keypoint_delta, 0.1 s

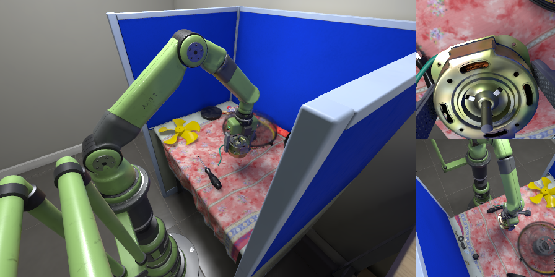R 126 512 548, -5 100 -1, 93 5 37, 100. Camera 646, 0 65 76, 100 0 0

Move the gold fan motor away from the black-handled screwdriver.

R511502496503481448453511491
